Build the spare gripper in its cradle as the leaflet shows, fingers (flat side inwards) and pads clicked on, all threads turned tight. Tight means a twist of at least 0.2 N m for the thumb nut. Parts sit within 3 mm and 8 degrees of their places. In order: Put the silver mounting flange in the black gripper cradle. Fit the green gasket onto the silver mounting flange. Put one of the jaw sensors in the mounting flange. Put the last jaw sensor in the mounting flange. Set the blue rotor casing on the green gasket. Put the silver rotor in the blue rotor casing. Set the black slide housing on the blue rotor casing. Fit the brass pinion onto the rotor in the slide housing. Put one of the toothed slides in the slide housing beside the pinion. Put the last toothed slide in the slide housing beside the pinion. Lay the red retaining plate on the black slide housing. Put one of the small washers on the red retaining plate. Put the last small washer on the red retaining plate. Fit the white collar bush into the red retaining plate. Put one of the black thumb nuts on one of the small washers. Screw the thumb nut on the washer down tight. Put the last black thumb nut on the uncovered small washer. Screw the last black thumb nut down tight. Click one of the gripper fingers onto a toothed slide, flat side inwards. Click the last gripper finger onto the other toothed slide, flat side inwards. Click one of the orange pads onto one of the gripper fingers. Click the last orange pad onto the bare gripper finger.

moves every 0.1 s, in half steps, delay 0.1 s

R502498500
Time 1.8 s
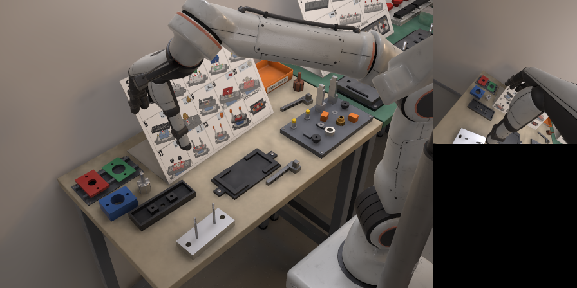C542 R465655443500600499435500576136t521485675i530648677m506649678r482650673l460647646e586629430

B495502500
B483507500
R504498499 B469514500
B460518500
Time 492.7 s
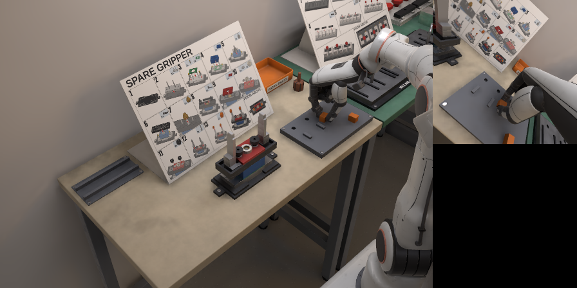C542 R568724533499600501422499562001t521550677i522583678m509562595r486558584l470558575e594629419

R500490498
R500480498m500501497r499501497l500501498
R500470500m500501497r500502498l500501499
R500462500
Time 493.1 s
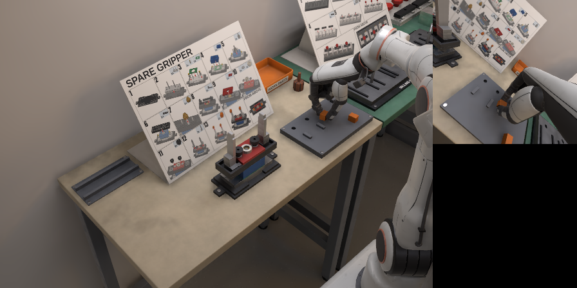C542 R568721533499600501422499562002t521550677i522583678m509563591r486559580l469559573e594629418

R500458498
R502458498
R502462500
R500476500
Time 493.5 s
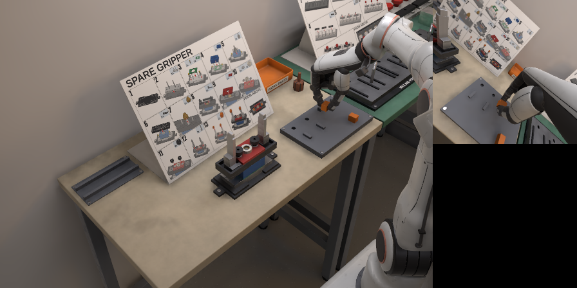C542 R569713533499600501422499562002t521550677i522583678m509563589r486560580l469560572e594629416

R500488500
hold
R500500498
hold
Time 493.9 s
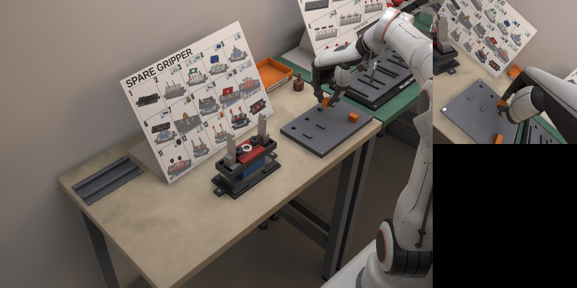C542 R569710533499600501421499562002t521550677i522583678m509563589r486560580l469560572e594629415

R496496497500496500500
R491492492500492500500
R485486485500488500500
R478480479500482500500
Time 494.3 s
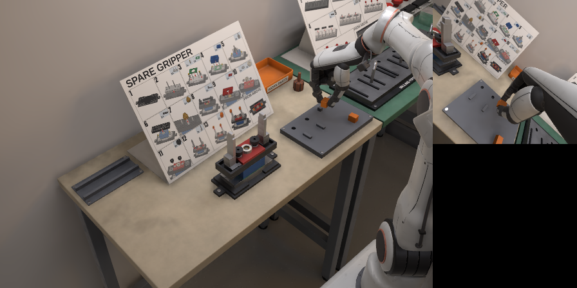C542 R568710532499600501420499560002t521550677i522583678m509563589r486560580l469560572e594629415

R471472474500476500500
R463468468500470500500
R460466466500466500500
R458464465498466500500
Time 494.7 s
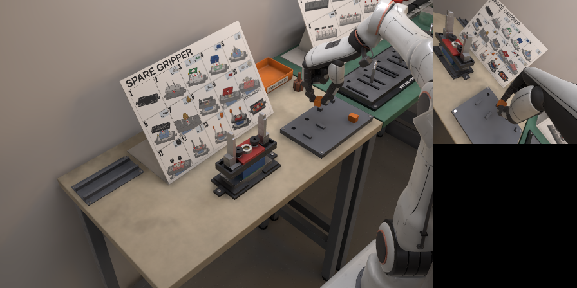C542 R560704526499600502409499542002t521550677i522583678m509563589r486560580l469560572e594629414

R458464463498466500500
R456464463498466502500
R456464463498466502500
R458464463496464499500
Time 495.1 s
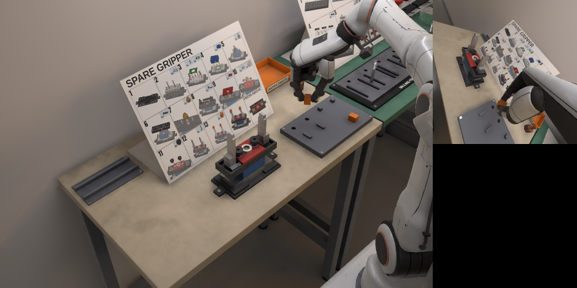C542 R551696518499600502401499517002t521550677i522583678m509563589r486560580l469560572e593629414

R456464463496464499500
R456464465498466502500
R458464463498466502500
R458464463498464500500
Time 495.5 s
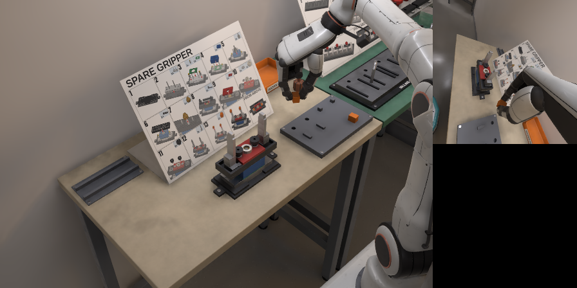C542 R543689511500600502400500494002t521550677i522583678m509563589r486560580l469560572e592629416

R456464463496464499500
R456464463496466501500
R456464463498466502500
R458464463498466500500
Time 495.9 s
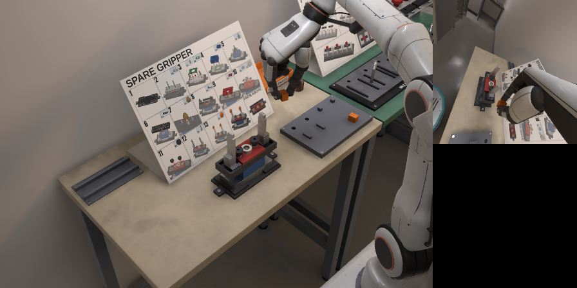C542 R532680502499600502406500465002t521550677i522583678m509563589r486560580l469560572e591629420

R458464463498466500500
R458466465498466500500
R463482470496470499500
R471506474496476499500
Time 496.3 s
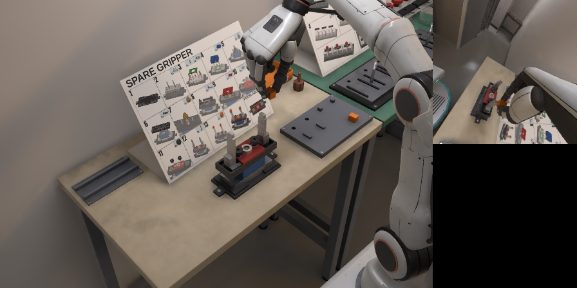C542 R523673494500600502418501442002t521550677i522583678m509563589r486560580l469560572e587630424

R479526482498484502500
R490536490498490502500
R498534498t503515495m500501500r499501499
R500524500
